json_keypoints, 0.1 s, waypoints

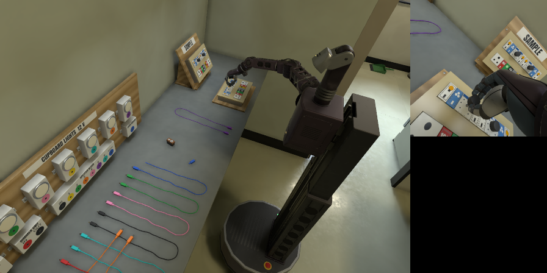R 519 -520 110, 0 1 -100, 100 2 0, 15, tips 12 24 104, 20 52 105, 5 52 105, -8 36 48, -18 35 43. Base. Camera 213 920 1026, 20 -69 -70, -92 -37 10
{"arm": {"points": [520.0, -520.9, 229.8, 501.8, -520.3, 109.9, 537.0, -519.6, 109.8], "thumb": [12.3, 24.4, 104.4], "index": [20.2, 52.0, 105.5], "middle": [5.3, 52.3, 105.2], "ring": [-8.1, 35.5, 47.5], "little": [-18.3, 34.8, 43.2]}, "base": [0.0, 0.0, 0.000]}

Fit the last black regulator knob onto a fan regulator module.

{"arm": {"points": [525.2, -525.6, 211.5, 514.8, -525.9, 91.6, 535.3, -525.5, 91.5], "thumb": [13.4, 36.1, 101.4], "index": [19.2, 46.4, 103.7], "middle": [5.1, 47.7, 103.1], "ring": [-8.2, 34.8, 48.1], "little": [-17.8, 33.9, 43.1]}, "base": [-0.3, -0.3, -0.001]}
